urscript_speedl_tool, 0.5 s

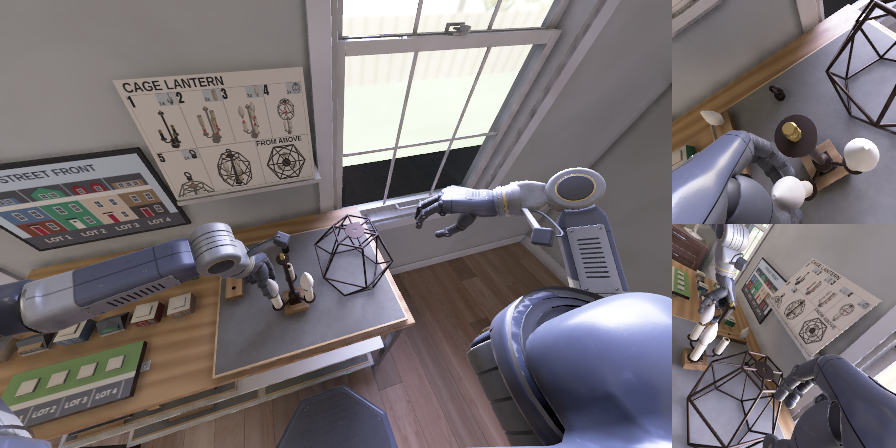R 222 393 349, -32 94 14, -86 -35 37, 36, tips 15 21 124, 23 72 125, 6 72 125, -10 40 66, -21 39 59. L -167 528 265, 22 93 -29, 26 -34 -90, 27, tips 14 -25 124, 24 -68 125, 6 -67 125, -10 -40 59, -21 -40 54. Base. Camera 706, 0 74 68, 100 0 0

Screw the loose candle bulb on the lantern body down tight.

speedl(in_tool([0.000, 0.000, 0.000, 0.00, 0.00, 0.00]), a=5) # right
rq_move(161) # right
set_thumb([0.000, 0.000, 0.000]) # right
set_index([0.000, 0.000, 0.000]) # right
set_middle([0.000, 0.000, 0.000]) # right
set_ring([0.000, 0.000, 0.000]) # right
set_little([0.000, 0.000, 0.000]) # right
speedl(in_tool([0.002, 0.000, -0.001, -0.10, -0.27, 0.68]), a=5) # left
rq_move(178) # left
set_thumb([-0.007, 0.050, 0.015]) # left
set_index([0.003, -0.027, 0.006]) # left
set_middle([0.001, -0.023, 0.006]) # left
set_ring([0.000, -0.001, 0.000]) # left
set_little([-0.001, 0.000, 0.000]) # left
set_base([0.000, 0.000, 0.000])
